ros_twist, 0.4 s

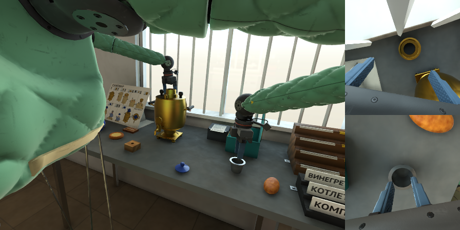R 568 -441 86, 0 1 -100, -94 -34 0, 34. L 930 68 236, 13 -7 -99, -47 -88 0, 110. Base. Camera -143 -465 437, 87 41 -28, 44 -90 3

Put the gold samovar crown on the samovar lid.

right_twist: {linear: {x: 0.000, y: 0.000, z: 0.000}, angular: {x: 0.00, y: 0.00, z: 0.00}}
right_gripper: {position: 0.034}
left_twist: {linear: {x: 0.007, y: -0.022, z: -0.130}, angular: {x: -0.01, y: -0.01, z: -0.14}}
left_gripper: {position: 0.110}
cmd_vel: {linear: {x: 0.000, y: 0.000}, angular: {z: 0.000}}
